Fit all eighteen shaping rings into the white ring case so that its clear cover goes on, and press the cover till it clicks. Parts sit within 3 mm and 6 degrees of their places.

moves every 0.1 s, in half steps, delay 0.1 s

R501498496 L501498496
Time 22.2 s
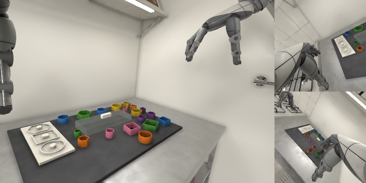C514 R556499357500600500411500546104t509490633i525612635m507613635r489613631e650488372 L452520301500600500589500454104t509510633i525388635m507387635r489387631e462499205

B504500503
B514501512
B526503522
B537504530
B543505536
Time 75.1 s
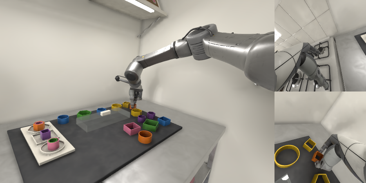C514 R503570458500600500527500596016t515527634i516570635m507547578r489544569e565482389 L413520283500600500595500470104t509510633i525388635m507387635r489387631e439499190

R471430458500506500500t501511498m500500497r500500497
R454444437500508500500t501511498m500500497r500500497
R442468423500510498500t501510498m500500497r500500497e455482492
R438488416500512498500t501511498m500500497r500501497
R434496413498512498500t501511498m500500497r500501497
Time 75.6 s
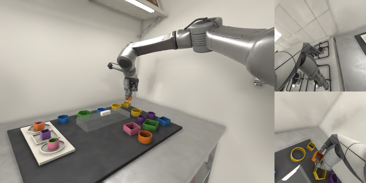C514 R492556443500600501534499594016t515527634i516571635m507547573r489544564e559477387 L413520283500600500595500470104t509510633i525388635m507387635r489387631e439499190

R436498414498512500500t501511498m500500497r500501497
R436498414500512500500t501510497i502489497m500500497
R438498414500512500500t501510497m500501498r500501499
R436498414498512500500t501510498m500501498r499502499
R436498414498512500500t500511498m500501499e419500474
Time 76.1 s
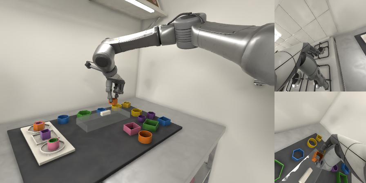C514 R476556423500600501543499590016t515527634i517571635m507548569r489545561e547476385 L413520283500600500595500470104t509510633i525388635m507387635r489387631e439499190

R438498414500512498500t500511498
R438496416500512500500t501511497i501490497
R438498416498512500500t501511497
R440500416498510500500t501511497
R440500416500510500500t501511498
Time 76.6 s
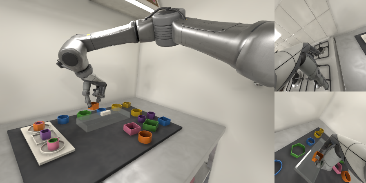C514 R458556400500600500554500584016t515527634i516571635m507548568r488547560e526477377 L413520283500600500595500470104t509510633i525388635m507387635r489387631e439499190

R438498414500512500500t501511498
R438496414500512500500t501511498
R440498416500512500500t501511498
R443502421500512500500t501511498
R446508426500510502500t501511498
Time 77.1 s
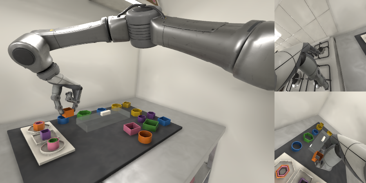C514 R441556377501600500563499578016t515527634i516571635m507548568r488547560e507481364 L413520283500600500595500470104t509510633i525388635m507387635r489387631e439499190

R459518442500506502500t501511498
R473526459500504500500t501511498
R488524478t501511497
R497516491t501511497
R500508498500500502500t501511497
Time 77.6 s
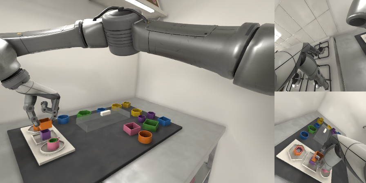C514 R430562364501600500568499574016t515528634i516571635m507548568r488547560e494488354 L413520283500600500595500470104t509510633i525388635m507387635r489387631e439499190

Rt501511498
Rt501511498
Rt501511498
Rt501511498
R505500497500502502500t501511498
R507504497t501511497
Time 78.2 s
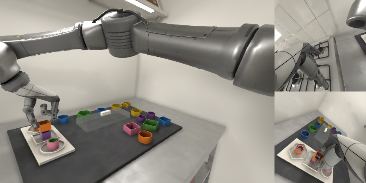C514 R430563364500600500568500574016t515527634i516571635m507548568r488547560e495488354 L413520283500600500595500470104t509510633i525388635m507387635r489387631e439499190

R506510499t501511497
R504514499t501511497
R502518498t501511498
R500522498t500511498
R500520498t500511498
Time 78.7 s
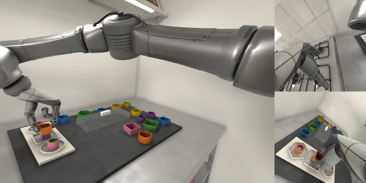C514 R431567364500600500568501573016t515528634i516571635m507548568r488547560e495490354 L413520283500600500595500470104t509510633i525388635m507387635r489387631e439499190

R502514498t500511498
Rt500511498
R502500498t500511497
R502498498t500511497
Rt500511497
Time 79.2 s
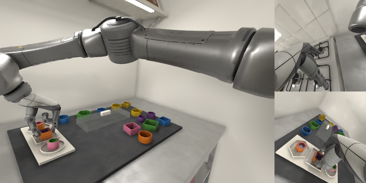C514 R430571364500600500568501573016t515528634i516571635m507548568r488547560e494492354 L413520283500600500595500470104t509510633i525388635m507387635r489387631e439499190

Rt500511498
Rt500511498
Rt500505499i501495499
R502500498t500500499i500500501
Rt500499500i500501500
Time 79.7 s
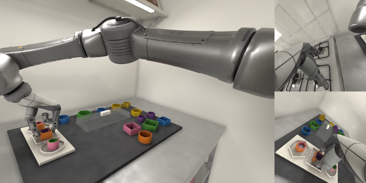C514 R430571364499600500568501573017t515527634i516572636m507548568r488547560e494492354 L413520283500600500595500470104t509510633i525388635m507387635r489387631e439499190

hold
Rt500499500i500501499
hold
R503490496t499496500i500505500m500500501
R503478496t499495500i500507500m500499506r500498505
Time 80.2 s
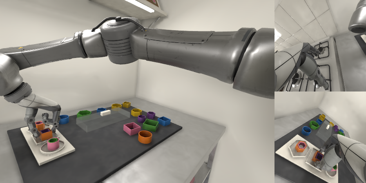C514 R430570364500600500568501573021t514524634i516574635m507548568r488547560e494492354 L413520283500600500595500470104t509510633i525388635m507387635r489387631e439499190

R510460502502502500500m500498508r500499505
R522442512t500499500i500503500m500499508r501499506
R544444526500504500500t500498500i500503500m499500506r501499505e534460528
R572466543498506500500t500498500i500504500r500499505
R586484554498508498500t500498500m500500502r500498504
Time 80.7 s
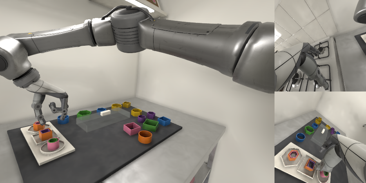C514 R437560368499600500570501572028t514520634i516581635m507547578r489545568e499484359 L413520283500600500595500470104t509510633i525388635m507387635r489387631e439499190

R591494559500508498500r500499502
R591498559500508498500m500500501
R592498557498508498500
R590498554500508498500
R592498557500508498500
